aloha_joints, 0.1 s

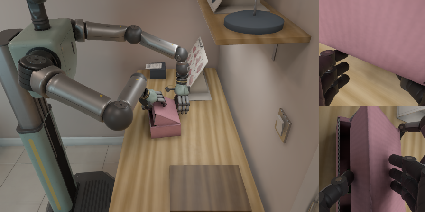R joints 72 34 -91 116 -47 -32 143, 507 36 126, 38 49 -79, 88 6 46, 52, tips 0 -36 145, 23 34 147, 0 34 146, -23 36 146. L joints 82 13 -105 46 -67 25 51, 639 91 49, -12 -31 -94, -26 93 -27, 70, tips 0 45 145, 23 -43 146, 0 -43 147, -23 -43 146. Torso joints 773. Base. Camera 471 -1100 903, 4 82 -57, 100 -7 -4
[1.428, 0.220, -1.837, 0.797, -1.166, 0.428, 0.887, 0.56, 0.000, 0.045, 0.145, 0.023, -0.043, 0.146, 0.000, -0.043, 0.147, -0.023, -0.043, 0.146, 1.261, 0.590, -1.590, 2.022, -0.821, -0.565, 2.503, 0.41, 0.000, -0.036, 0.145, 0.023, 0.034, 0.147, 0.000, 0.034, 0.146, -0.023, 0.036, 0.146, 0.773, 0.000, 0.000, 0.000]

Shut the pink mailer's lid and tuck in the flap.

[1.429, 0.218, -1.838, 0.795, -1.167, 0.430, 0.886, 0.56, 0.000, 0.045, 0.145, 0.023, -0.043, 0.146, 0.000, -0.043, 0.147, -0.023, -0.043, 0.146, 1.255, 0.583, -1.601, 1.961, -0.825, -0.448, 2.504, 0.40, 0.000, -0.035, 0.145, 0.023, 0.033, 0.146, 0.000, 0.034, 0.147, -0.023, 0.035, 0.146, 0.772, 0.000, 0.000, 0.000]
